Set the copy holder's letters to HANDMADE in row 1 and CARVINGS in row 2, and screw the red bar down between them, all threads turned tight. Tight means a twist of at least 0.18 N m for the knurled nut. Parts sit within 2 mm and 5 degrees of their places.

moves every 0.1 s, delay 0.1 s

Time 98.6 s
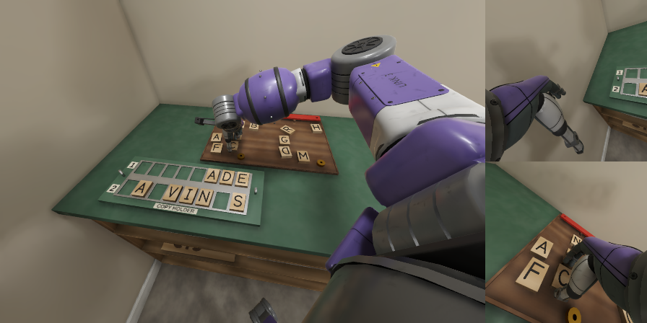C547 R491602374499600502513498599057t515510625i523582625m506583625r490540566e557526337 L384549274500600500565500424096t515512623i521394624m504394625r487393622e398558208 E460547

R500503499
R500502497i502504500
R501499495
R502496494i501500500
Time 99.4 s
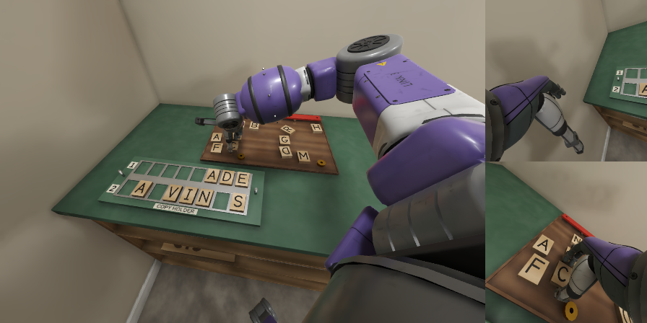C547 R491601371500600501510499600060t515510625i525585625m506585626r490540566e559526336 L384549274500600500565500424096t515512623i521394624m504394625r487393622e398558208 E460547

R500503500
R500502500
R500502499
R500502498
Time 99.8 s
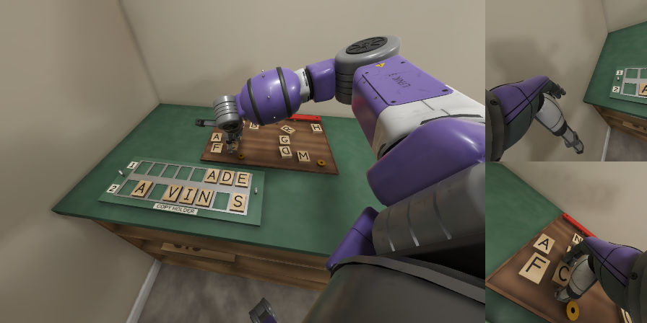C547 R491602371500600501510499600059t515510625i524584626m506584626r490540566e559526336 L384549274500600500565500424096t515512623i521394624m504394625r487393622e398558208 E460547

R500502497
R500502496m500499500
R500502495
R500502494m500498499
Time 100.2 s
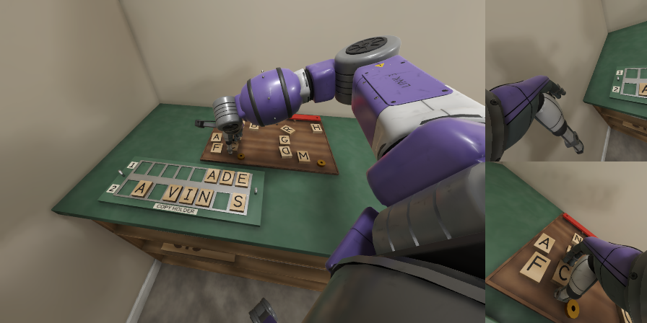C547 R491602370500600501510499599059t515510625i524584625m506585626r490540566e559526336 L384549274500600500565500424096t515512623i521394624m504394625r487393622e398558208 E460547

R500502494
R500501495m501498500
R500501496m501498500
Rm500498500
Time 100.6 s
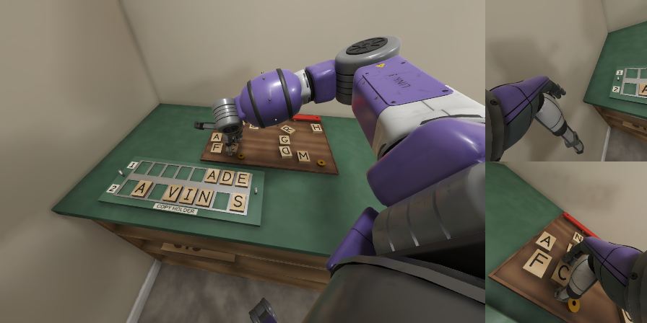C547 R491602368500600501510499600059t515510625i524584625m507584625r490540566e559527336 L384549274500600500565500424096t515512623i521394624m504394625r487393622e398558208 E460547

R500500498
R500498499m500497500
R500495500
R499494500m500499500
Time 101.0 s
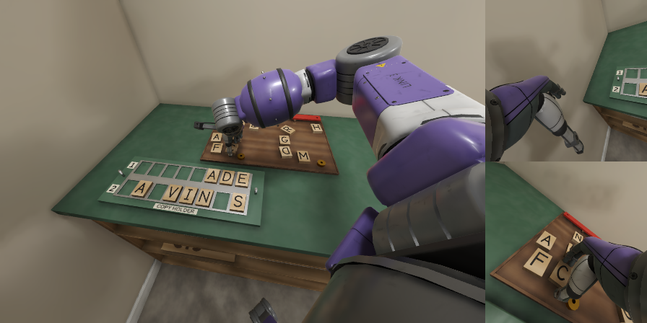C547 R491601367500600500510500600058t515510625i524583625m507582625r490540566e560526336 L384549274500600500565500424096t515512623i521394624m504394625r487393622e398558208 E460547

R499494500m500501500e500494500
R500495501m500502500
hold
hold
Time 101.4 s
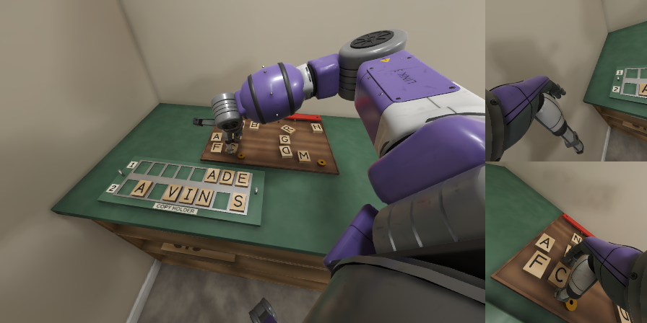C547 R491599368500600500510500600058t515510625i524583625m507583625r490540566e560524336 L385549274500600500565500424096t515512623i521394624m504394625r487393622e398558208 E460547

hold
R500496500
R500491500
R499484501500501500500
R499481502500503500500
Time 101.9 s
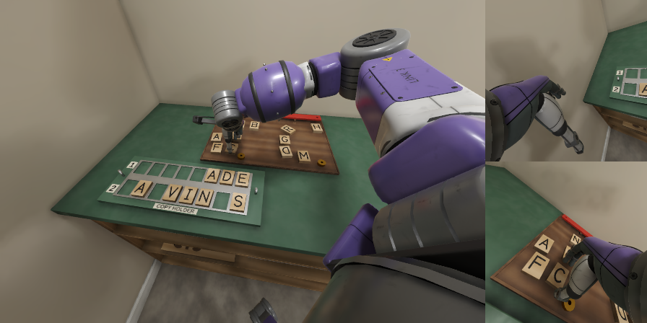C547 R491597368500600500510500600059t515510625i524583625m507584625r490540566e560524335 L385549274500600500565500424096t515512623i521394624m504394625r487393622e398558208 E460547

R500485502500504500500
R500493502500504500500
R500501503500504500500
R500508503500504500500
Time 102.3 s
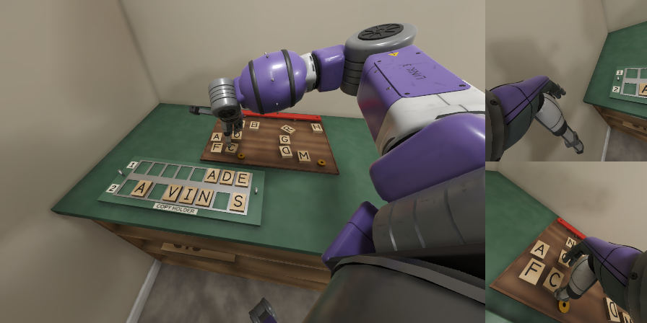C547 R491591369500600500515500599059t515510625i524583625m507584625r490540566e560522335 L385549274500600500565500424096t515512623i521394624m504394625r487393622e398558208 E460547

R500514502500504500500
R499516502500503500500
R500513501500502500500
R500507500
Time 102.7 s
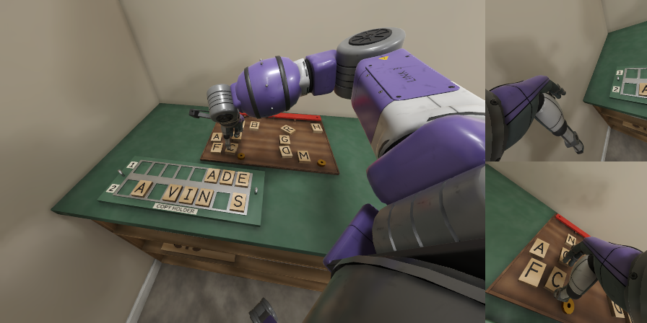C547 R491596369500600500520500598059t515510625i524583625m507584625r490540566e558524336 L385549274500600500565500424096t515512623i521394624m504394625r487393622e398558208 E460547

R500503500
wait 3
R500500500
hold
hold
R500502500t500498500i500502500m500502500e499497500
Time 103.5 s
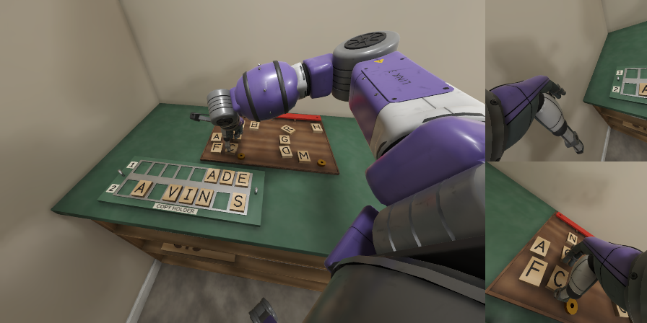C547 R491598370500600500521500598059t515510625i524583625m507584625r490540566e557525336 L385549274500600500565500424096t515512623i521394624m504394625r487393622e398558208 E460547

R500505500500499500500
R499510500500498500500
R500514500
R500511500500498500500
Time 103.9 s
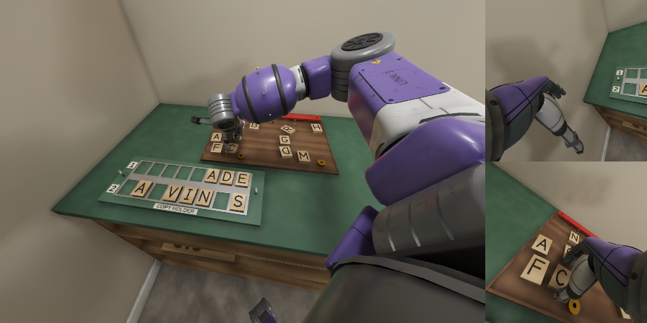C547 R491601370500600500519500598062t515508625i524585625m507585625r490540566e556525336 L385549274500600500565500424096t515512623i521394624m504394625r487393622e398558208 E460547

R500507500
R500503500
hold
hold
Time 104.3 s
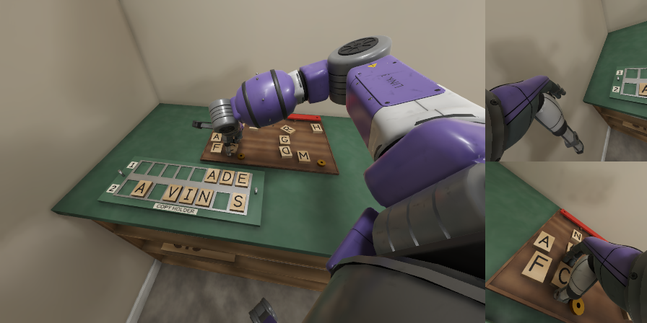C547 R491604370500600500518500598062t515508625i524585625m507585625r490540566e556527336 L385549274500600500565500424096t515512623i521394624m504394625r487393622e398558208 E460547

R500500500500501500500t500504500i500495500m500495500
R500500500500502500500
R500500500500502500500t500504500i500495500m500495500
R500500500500502500500t500504500i500495500m500495500
Rt500504500i500495500m500495500
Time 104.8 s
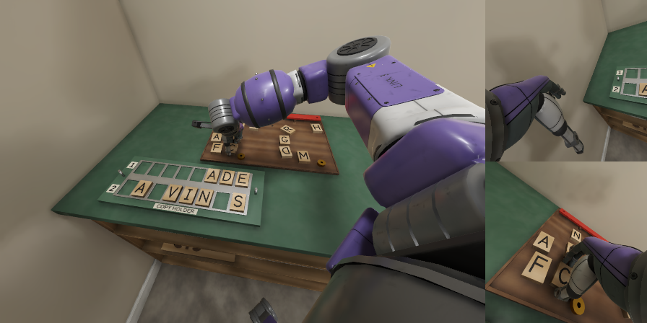C547 R491604370500600500520500598054t515512625i524580625m507581625r490540566e556527336 L385549274500600500565500424096t515512623i521394624m504394625r487393622e398558208 E460547

Rt500499500i500499500m500499500
Rt501507499i499498499m500498499r500500499
Rt501516498i499494499m499495499r500500497
Rt502522497i499491499m499492498
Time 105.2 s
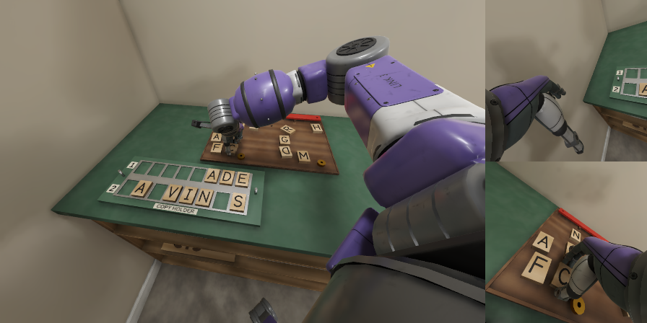C547 R491604370500600500521500598050t515513624i523579625m506578625r490540565e555527337 L385549274500600500565500424096t515512623i521394624m504394625r487393622e398558208 E460547

Rt501519497i499490499m500491498r500500497
Rt501520497i499487499m500489498r500500497
Rr500500497
Rr500500497
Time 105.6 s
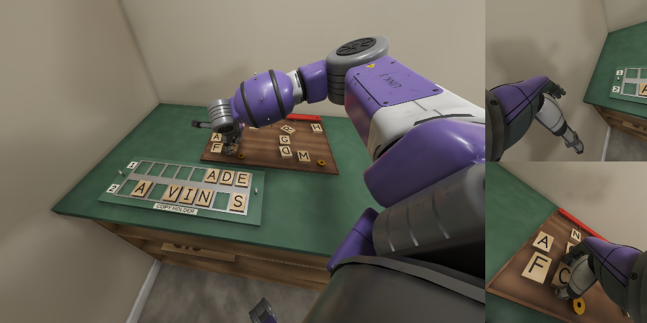C547 R491604370500600500521500598049t515514624i523578626m506578625r490540561e555527337 L385549274500600500565500424096t515512623i521394624m504394625r487393622e398558208 E460547

Ri499489498r500501497
hold
hold
R499496500t501521496r500501498
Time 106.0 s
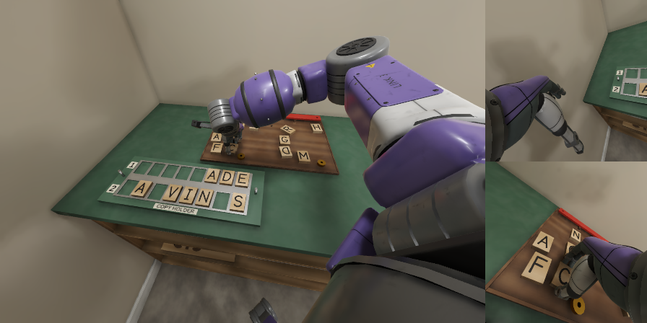C547 R491604370500600500521500598049t515514625i523578626m506578625r490541558e555527337 L385549274500600500565500424096t515512623i521394624m504394625r487393622e398558208 E460547

R497491499
R490481494
R482473489r499501499e487486501
R470473483500499499500
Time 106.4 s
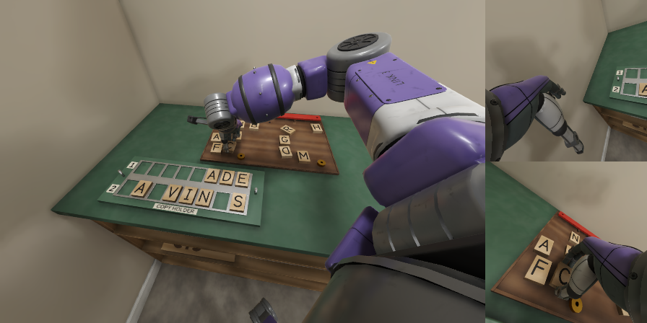C547 R487597367499600500521500598049t515514624i523578625m506578625r490542556e553524337 L384549274500600500565500424096t515512623i521394624m504394625r487393622e398558208 E460547

R461480478
R457491475500499499500
R455497474500499499500e452496498
R455500474500499499500
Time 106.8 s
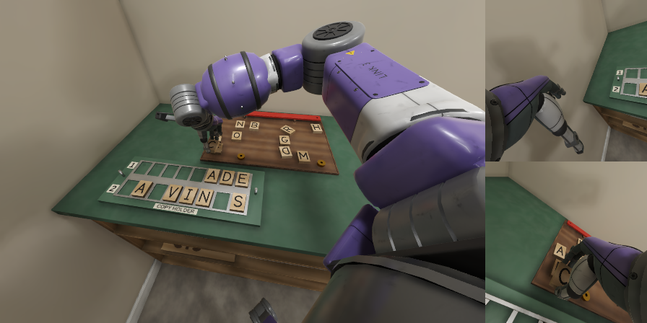C547 R470592357501600501519499598049t515514624i523578625m506578625r489543556e536521337 L384549274500600500565500424096t515512623i521394624m504394625r487393622e398558208 E460547

R455499474500499499500
R456501473500499499500
R456500474500499499500e454503487
R455500474500498499500e455503484
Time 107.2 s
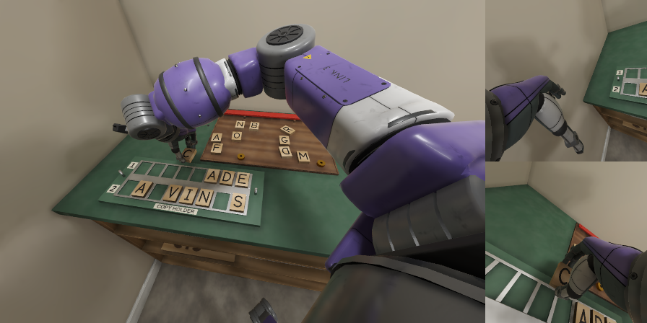C547 R453592347503600501518499598049t515514624i523578625m506578625r489543556e521522334 L384550274500600500565500424096t515512623i521394624m504394625r487393622e398558207 E460547

R456499474e456503481
R456500475501499500500e456504477
R455501474501499500500
R455502474501498500500
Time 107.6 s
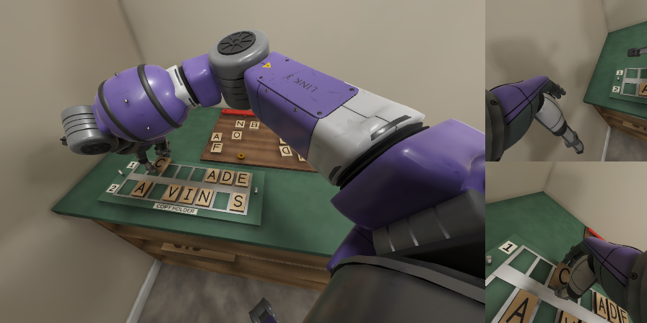C547 R434591336504600502516498599049t515514624i523578625m506578625r489543556e502523326 L385549274500600500565500424096t515512623i521394624m504394625r487393622e398558208 E460547

R457506475
R461510477500499499500
R468514481e472524469
R478513487e482523477
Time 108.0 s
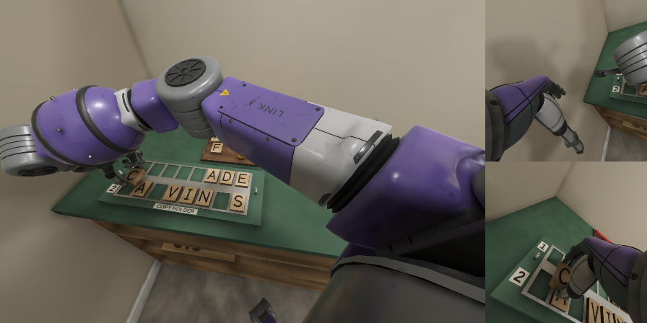C547 R417594326505600502515497599049t515514624i523578625m506578625r489543556e485529312 L385549274500600500565500424096t515512623i521394624m504394625r487393622e398558208 E460547

R489508494e492514488
R496503498501499501500e498506497
hold
hold
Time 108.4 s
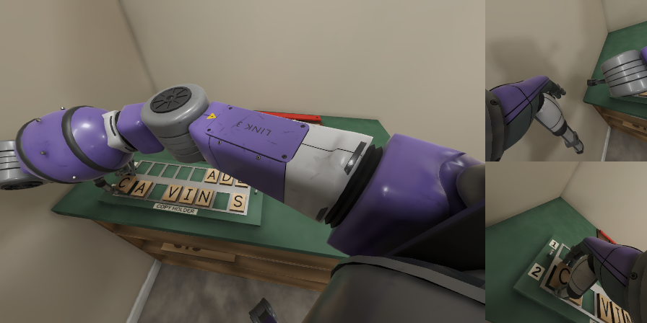C547 R412597323505600502514497599049t515514624i523578625m506578625r489543556e480535306 L385549274500600500565500424096t515512623i521394624m504394625r487393622e398558208 E460547

hold
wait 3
R499502500
R499505500501500501500
R499507500e500509499
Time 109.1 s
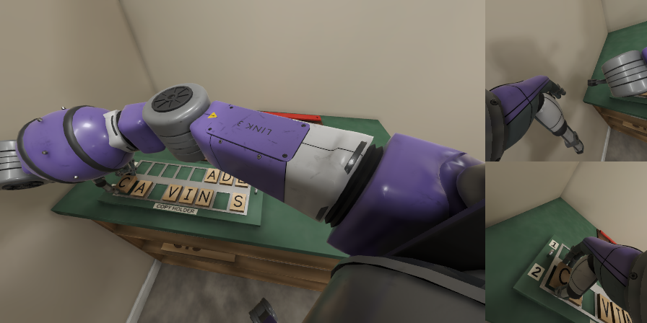C547 R412598323505600503514497599049t515514624i523578625m506578625r489543556e480536305 L385549274500600500565500424096t515512623i521394624m504394625r487393622e398558208 E460547

R499507501e502511499
R500506501e501510499
R500503500e501507500
Re501505500
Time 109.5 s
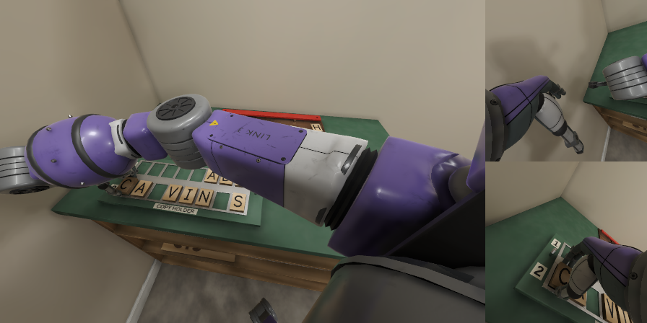C547 R412600324504600503514496599049t515514624i523578625m506578625r489543556e481539305 L385549274500600500565500424096t515512623i521394624m504394625r487393622e398558208 E460547

hold
R498500499
R497501498
R498501498500500502500
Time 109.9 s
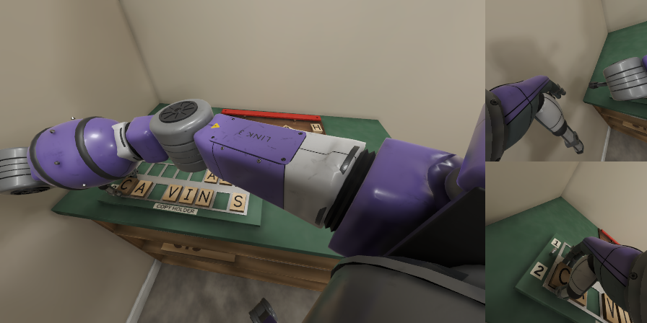C547 R412600323504600503514496599049t515514624i523578625m506578625r489543556e481541305 L385549274500600500565500424096t515512623i521394624m504394625r487393622e398558208 E460547

R500502499499500503500
R501502500498500504500
R502503501498500504500
hold
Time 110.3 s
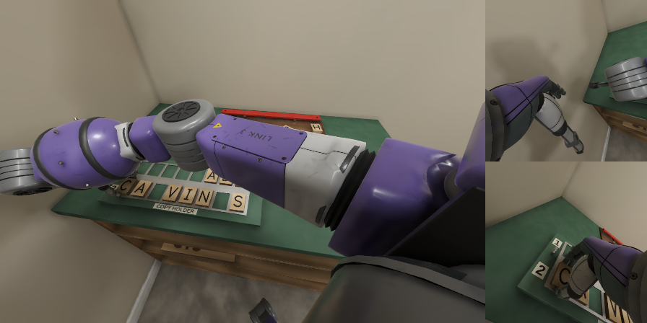C547 R411601323500600502514498599049t514514624i523578625m506578625r489543556e482541306 L384549274500600500565500424096t515512623i521394624m504394625r487393622e398558208 E460547

hold
hold
Rt501516498i500492499m500492498
R500499500t500505500i500497500m500497500
Rt500499500i500501500m500501500
